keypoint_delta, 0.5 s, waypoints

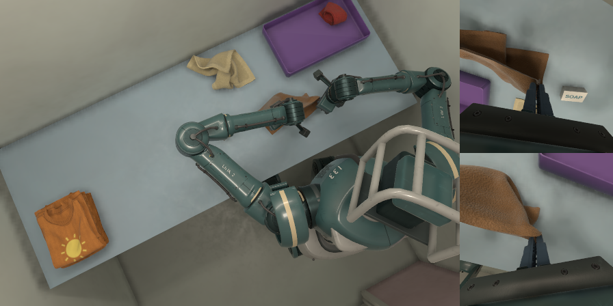R 338 1173 347, -6 99 11, 54 -6 84, 4. L 163 1139 281, -11 98 19, -81 2 -58, 4. Base. Camera 2061, 0 99 13, 100 0 0

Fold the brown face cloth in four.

R503469502497497521484495517 L493458511497497517489496513 B500500500
